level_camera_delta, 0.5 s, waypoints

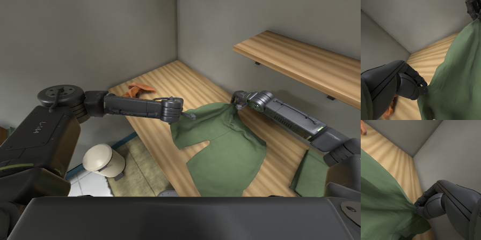R 305 516 482, -4 97 23, -17 -24 96, 0, tips 13 31 105, 18 44 106, 6 43 107, -11 38 102, -24 40 92. L -4 466 376, 2 98 18, -13 18 -98, 0, tips 12 -32 104, 17 -44 106, 3 -39 106, -10 -39 102, -23 -40 91. Base. Head 0 55. Camera 642, 0 82 57, 100 0 0

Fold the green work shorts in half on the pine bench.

R498500502t503528487i498482492m498489494r500500500l500500500 L498501501499499500500t504475488i499517492m501509495r500500500l500499501 B483488508 E501500
